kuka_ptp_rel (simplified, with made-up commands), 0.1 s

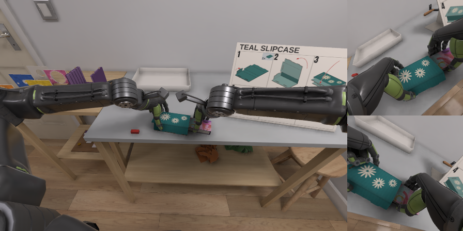R joints 109 10 -109 97 69 -56 90, 498 86 819, -3 17 -98, 98 20 1, 51, tips 17 12 124, 20 78 125, 4 78 125, -13 78 121, -28 76 109. L joints 99 67 -97 125 62 -61 77, 470 212 827, 6 -27 -96, -99 -10 -4, 50, tips 16 -2 125, 14 -90 125, 6 -45 64, -10 -43 56, -22 -41 52. Torso joints 231. Base. Head 21 41. Camera 97 31 1208, 70 26 -66, 35 -94 0

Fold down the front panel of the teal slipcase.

R: GRIP(36.8)
L: GRIP(35.3)
